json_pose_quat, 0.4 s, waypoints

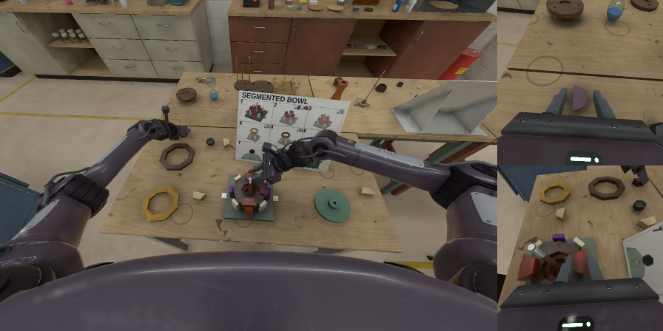R 451 -11 91, 4 72 -70, 100 -6 0, 26. L 757 340 32, 72 -5 -69, -7 -100 0, 51. Base. Head 0 56. Camera 128 0 643, 56 0 -83, 0 -100 0
{"right": {"position": [0.451, -0.011, 0.091], "rotation": [0.267, -0.669, -0.633, -0.285], "gripper": 0.026}, "left": {"position": [0.757, 0.340, 0.032], "rotation": [0.015, 0.920, -0.033, 0.391], "gripper": 0.051}, "base": [0.000, 0.000, 0.000], "head": [0.000, 0.977]}

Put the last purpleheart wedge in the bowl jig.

{"right": {"position": [0.451, -0.011, 0.088], "rotation": [0.266, -0.672, -0.630, -0.285], "gripper": 0.036}, "left": {"position": [0.756, 0.340, 0.026], "rotation": [0.015, 0.920, -0.033, 0.390], "gripper": 0.007}, "head": [-0.002, 0.977]}
